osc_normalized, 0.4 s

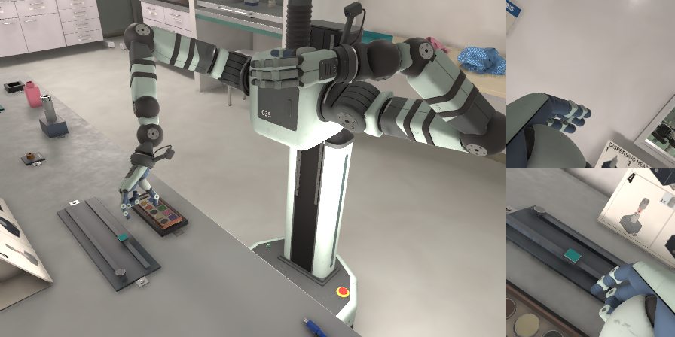R 509 -134 34, 2 39 -92, 100 -9 -2, 46, tips 14 -1 101, 13 79 102, 5 37 62, -8 34 55. L 419 214 480, 37 -93 -4, -93 -37 -2, 81, tips 13 10 103, 18 -89 104, 3 -89 105, -11 -90 102. Base. Camera 926 655 670, -63 -58 -52, -68 73 0

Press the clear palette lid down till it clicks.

[-0.003, -0.002, -0.017, 0.000, 0.000, 0.000, -0.08, -0.006, 0.011, 0.003, 0.000, 0.000, 0.000, 0.000, 0.000, 0.000, 0.000, 0.000, 0.000, 0.000, -0.002, 0.000, 0.000, 0.000, 0.000, -1.00, 0.000, 0.000, 0.000, 0.000, 0.000, 0.000, 0.000, 0.000, 0.000, 0.000, 0.000, 0.000, 0.000, 0.000, 0.000]
